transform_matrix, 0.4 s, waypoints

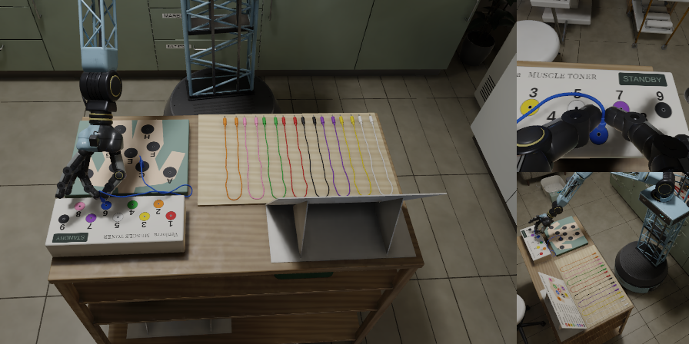R 933 -466 933, 72 -14 -68, -16 -99 4, 1, tips 0 -13 176, 30 94 176, 0 11 179, -30 94 176. Base. Camera 1691 -246 1970, -58 16 -80, 19 98 6
matrix: 0.673 -0.160 0.723 0.933 -0.081 -0.986 -0.143 -0.466 0.736 0.037 -0.676 0.933; gripper: 0.001; thumb: 0.000 -0.013 0.176; index: 0.030 0.094 0.176; middle: 0.000 0.011 0.179; ring: -0.030 0.094 0.176
base: 0.000 0.000 0.000

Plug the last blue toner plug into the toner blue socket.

matrix: 0.667 -0.160 0.728 0.928 -0.079 -0.986 -0.144 -0.465 0.741 0.038 -0.671 0.914; gripper: 0.000; thumb: 0.000 -0.005 0.173; middle: 0.000 -0.003 0.173
